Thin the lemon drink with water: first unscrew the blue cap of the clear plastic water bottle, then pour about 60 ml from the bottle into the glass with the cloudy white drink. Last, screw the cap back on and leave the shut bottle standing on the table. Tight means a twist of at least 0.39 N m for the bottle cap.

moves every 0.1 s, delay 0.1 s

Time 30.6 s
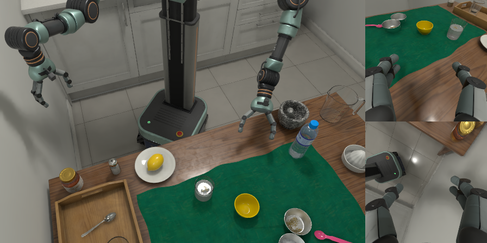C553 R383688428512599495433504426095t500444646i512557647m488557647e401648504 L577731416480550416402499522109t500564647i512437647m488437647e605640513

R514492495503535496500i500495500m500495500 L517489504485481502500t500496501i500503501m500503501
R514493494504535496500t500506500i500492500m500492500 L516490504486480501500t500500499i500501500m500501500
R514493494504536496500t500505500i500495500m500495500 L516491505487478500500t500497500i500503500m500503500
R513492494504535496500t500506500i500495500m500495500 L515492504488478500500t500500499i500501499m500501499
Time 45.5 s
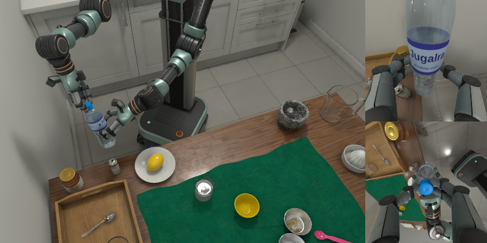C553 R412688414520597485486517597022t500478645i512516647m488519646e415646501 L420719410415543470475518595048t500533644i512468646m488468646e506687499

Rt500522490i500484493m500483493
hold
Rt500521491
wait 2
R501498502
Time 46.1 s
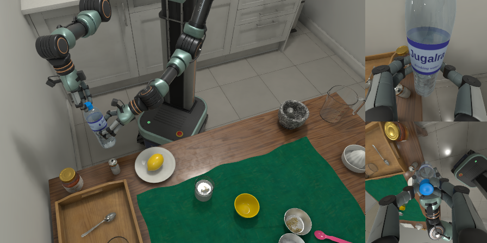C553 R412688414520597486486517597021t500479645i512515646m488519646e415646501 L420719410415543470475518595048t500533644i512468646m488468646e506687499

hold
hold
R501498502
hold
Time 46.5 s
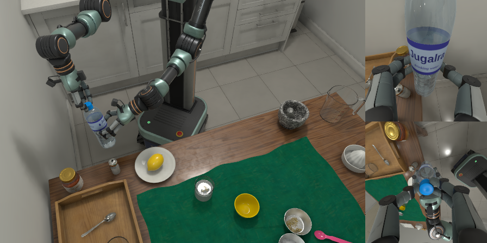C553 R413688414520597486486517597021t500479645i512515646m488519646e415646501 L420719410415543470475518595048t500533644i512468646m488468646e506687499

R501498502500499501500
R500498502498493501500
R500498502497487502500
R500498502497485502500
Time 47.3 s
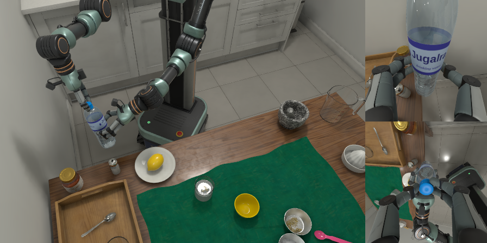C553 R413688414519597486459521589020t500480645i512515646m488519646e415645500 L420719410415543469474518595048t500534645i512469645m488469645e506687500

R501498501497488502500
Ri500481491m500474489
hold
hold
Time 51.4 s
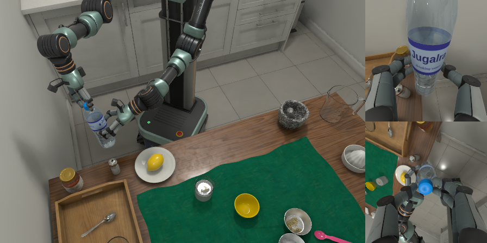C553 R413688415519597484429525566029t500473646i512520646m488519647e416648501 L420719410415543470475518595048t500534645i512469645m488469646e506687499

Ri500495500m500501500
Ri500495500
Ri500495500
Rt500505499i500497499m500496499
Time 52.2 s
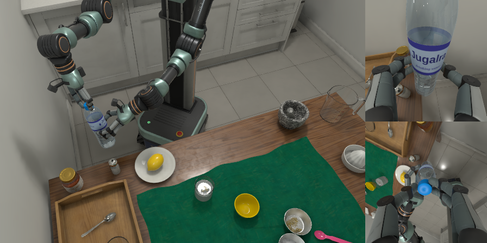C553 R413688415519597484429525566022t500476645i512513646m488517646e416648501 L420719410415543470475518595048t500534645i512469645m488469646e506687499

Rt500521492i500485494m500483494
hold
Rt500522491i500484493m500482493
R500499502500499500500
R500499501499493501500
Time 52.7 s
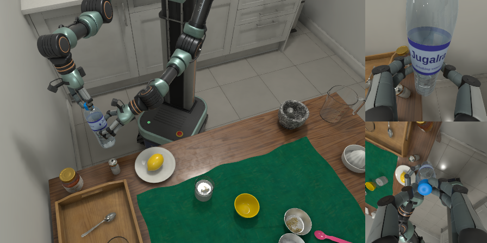C553 R413688415519597484429525566021t500476645i512512646m488516646e416648501 L420719410415543469475518595048t500534645i512469645m488469646e506687499

R500498501497487502500t500523491i500483493m500481493
R501498501496485502500t500526489i500481491m500478491
R501498502496485502500t500529487i500478490m500476490
R501498502497486502500t500530486i500477489m500475489
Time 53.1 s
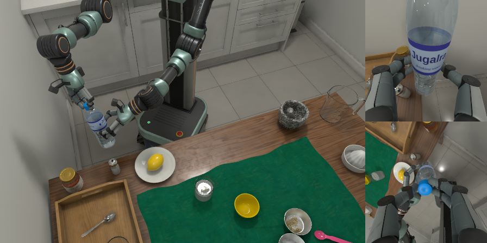C553 R413688415519597484418525551020t500477645i512512646m488516646e416648501 L420719410415543469475518595048t500534645i512469645m488469646e506687500

R501498501497487502500m500475488
R500498501497487502500i500479490
R500498501497488502500 L500499502500502499500
hold
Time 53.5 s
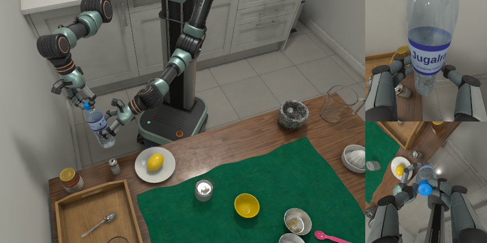C553 R413688414519597484410524537020t500477645i512512646m488516646e416647501 L420719410415543468474519595048t500534645i512469645m488469646e506687500

R501498502499496501500
hold
L501498502500502500500
hold
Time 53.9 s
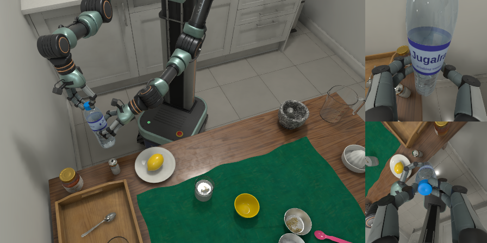C553 R413688414519597484408523532020t500477645i512512646m488516646e416647501 L420719410415543468474519595048t500534645i512469645m488469645e506687500

hold
R500499502499494501500
R500499501498490501500
R500498501497488502500
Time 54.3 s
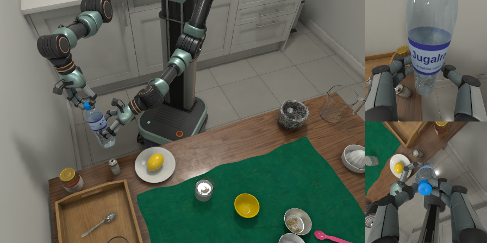C553 R413688414519597485407523528020t500477645i512512646m488516646e416647501 L420719410415543469474518595048t500534645i512469645m488469645e506687500

R501498502497488502500
R501498502497488502500i500476488m500476489
R501498501497488502500
R501498501498491501500
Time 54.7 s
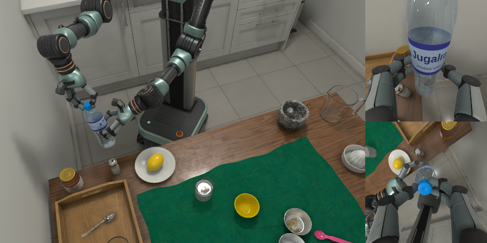C553 R413688414519597484403521513020t500477645i512513646m488515646e416647501 L420719410415543468474518595048t500534645i512469645m488469645e506687500

hold
hold
hold
R500498502498494501500
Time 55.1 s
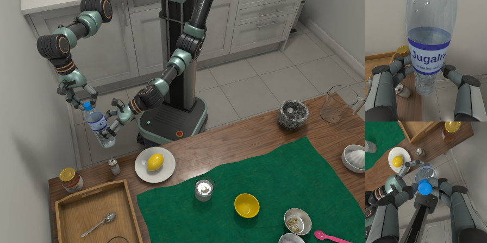C553 R413688414519597484403521509020t500477645i512513646m488515646e416647501 L420719410415543468474518595048t500534645i512469645m488469645e506687500

R500498502498489502500
R501498502498487502500
R501498501497487502500
R501499501497488502500 L500499501
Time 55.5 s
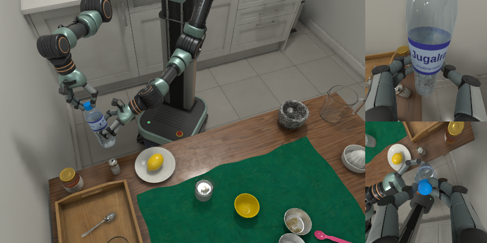C553 R413688414519597484402519496020t500477645i512513646m488515646e416646501 L420719410415543469474518595048t500534645i512469645m488469645e506687500

R501499502498489502500
R500498502498493501500t500528488i500479490m500478490
R500498502t500522491i500483492m500482492
Rt500521492i500484493m500483493
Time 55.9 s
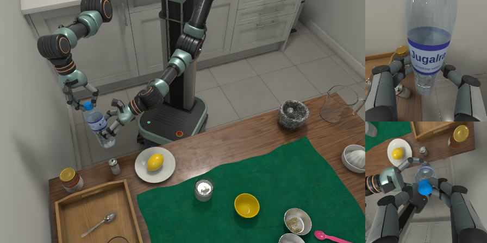C553 R413688414519597484403516483020t500477645i512513646m488516646e416647501 L420719410415543470475518595048t500534645i512469646m488469646e507686499

hold
R500498502500497500500
R501498501496480503500
R501498501492462506500
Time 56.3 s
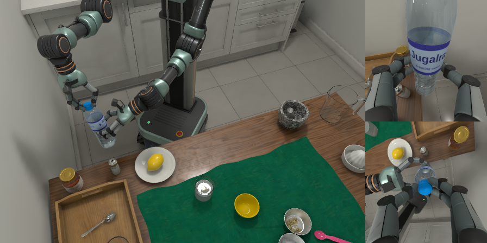C553 R413688414519597484403516481020t500477645i512513646m488516646e416647501 L420719410415543470476518595048t500534645i512469646m488469646e507686499

R502498502491454508500
R502498502490452508500
R502498502490451508500
R501498503490451508500
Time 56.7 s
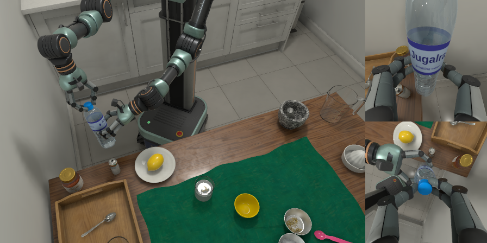C553 R414688414519597484433501426020t500477645i512513646m488516646e416646501 L420719410415543470476518595048t500534645i512469646m488469646e507686499

R501498503490451508500
R501498503490451508500
R501498503490452508500
R501498503490452508500
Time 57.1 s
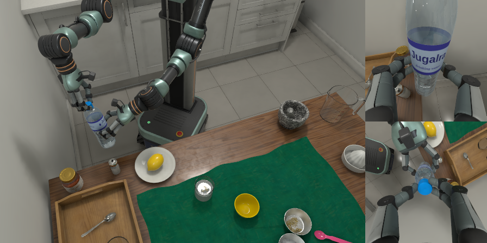C553 R414687414519597484510482402020t500477645i512513646m488516646e417647501 L420719410415543470476518595048t500534645i512469646m488469646e506686499

R501498503490452508500
R500498503490451508500
R500499503490452508500
R500499503490451508500
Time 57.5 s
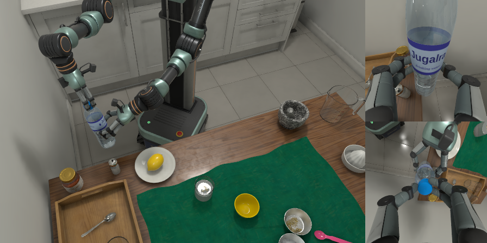C553 R414687415519597484567475430020t500477645i512513646m488516646e417648501 L420719410415543470476518595048t500534645i512469646m488469646e506686499

R500499503490451508500
R499498503490451508500
R499498503489451508500
R499499502489451508500t500523491i500482492m500481492
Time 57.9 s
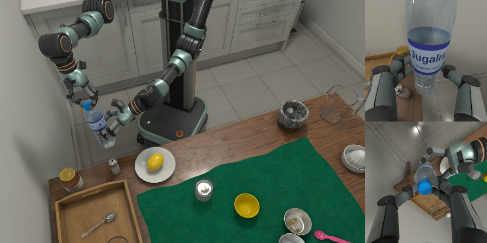C553 R414687415519597484598482507020t500477645i512513646m488516646e417649502 L420719410415543470476518595048t500534645i512469646m488469646e507686499

R499499502490452508500t500522491i500483492m500482492
R499498502490452508500t500521492i500484493
R499498502490452508500
R499498501491454508500t500516494i500488495m500486495
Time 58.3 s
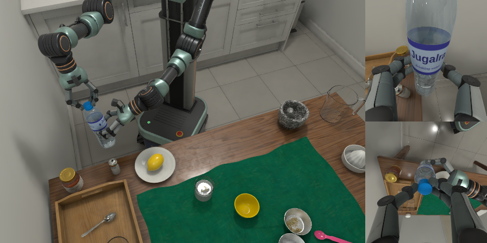C553 R413687416519597484576496565020t500477645i512513646m488516646e417649502 L420719410415543470476518595048t500534645i512469646m488469646e506686499

R499498501494472505500t500506498i500496498m500495498
Rt500499500i500501500m500501500
R501499502499498500500t500498500i500502500m500502500
Rt500497500i500502500m500503500
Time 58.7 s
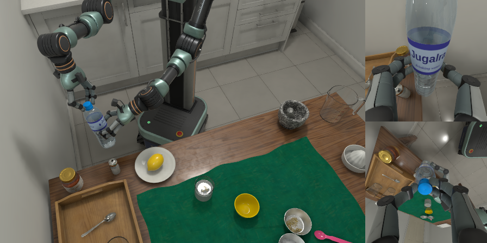C553 R413687415519597484541507591024t500475645i512515646m488517647e417649502 L420719410415543470476518595048t500534645i512469646m488469646e506686499

R501499502500500500500t500496500i500503500m500504500
Rt500492500i500516499m500512499
Rt500495500i500518499m500513499
Rt500499501i500514500m500509500
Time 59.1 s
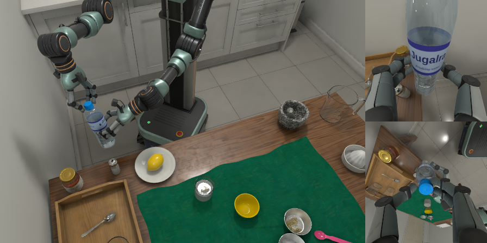C553 R413687415519597484540507591038t500469645i512523646m488525646e417648502 L420719410415543470476518595048t500534645i512469646m488469646e507686499

Rt500501500i500504500m500503500
R500499502501503499500t500501500
R500499502504520497500i500498500m500499500
R501498502507539494500 Lt500467487i500523494
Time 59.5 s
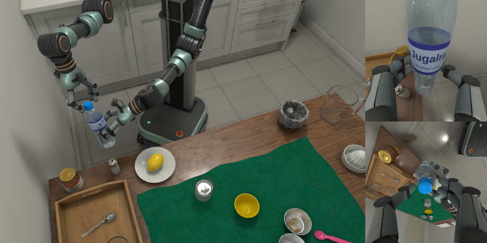C553 R413687415519597484546505589045t500469645i512531646m488531646e417648502 L420719410415543470476519595048t500534645i512469646m488469646e506686499

R502498502509547492500
R502498502510549492500
R501498502510548492500
R501499502510548492500
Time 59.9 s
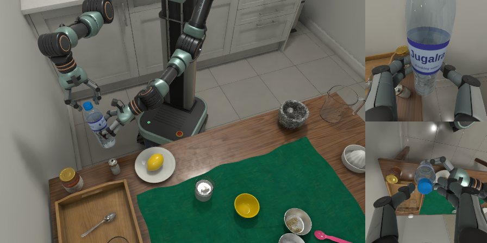C553 R414687415519597484588490546044t500469645i512531646m488530646e417648502 L420719410415543470476519595048t500533645i512468646m488468646e506686499

R501499501510549492500 L500498501500499500500
R501498501509549492500
R501498501509549492500
R501499501510548492500
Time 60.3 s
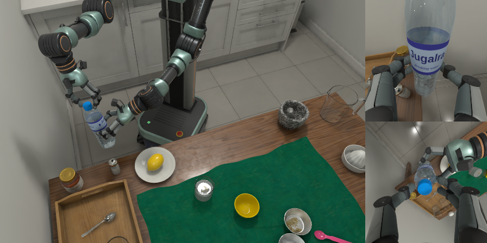C553 R414687415519597484590476465044t500469645i512531646m488530646e417648502 L420719410415543469475518595048t500533645i512468646m488468646e506687499

R501499500510548492500
R500498500510549492500
R500498501509548492500
R500498501509550492500
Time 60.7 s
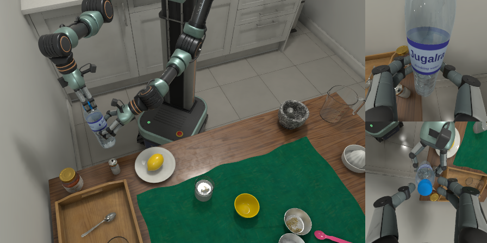C553 R414687415519597484549477416044t500469645i512531646m488530646e417647501 L420719410415543469475518595048t500533645i512468646m488468646e506687499

R500499501510550492500
R499499501510549492500
R499499501509548492500
R499499502509548492500
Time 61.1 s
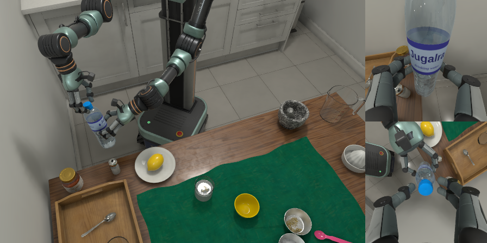C553 R414687414519597484468491406044t500469645i512531646m488530646e416646501 L420719410415543469475518595048t500533645i512468646m488468646e506687499

R499499502510549492500 Lt500469489m500525493
R499499502509546492500
R499498502505529495500
hold
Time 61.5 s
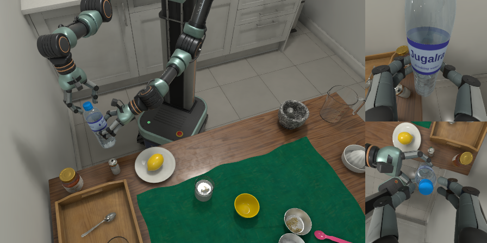C553 R413687414519597484419507442044t500469645i512531646m488530646e416646501 L420719410415543469475518595048t500533645i512468646m488468646e506687499

R501498502500501500500
R501499502500500500500
hold
Rt500504500i500497500m500496500
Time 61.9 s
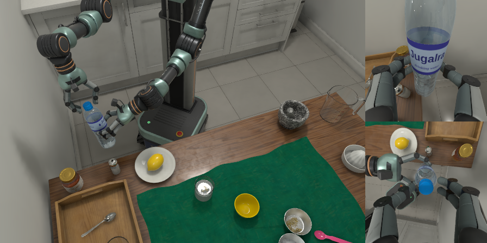C553 R413687414519597484414509450044t500469645i512531646m488530646e416647501 L420719410415543469475518595048t500533645i512468646m488468646e506687499

R500500503501500501500i500496500
R499501504t500505500i500496500m500496500
R500501503t500505500i500496500m500496500
Rt500505500i500496500m500496500
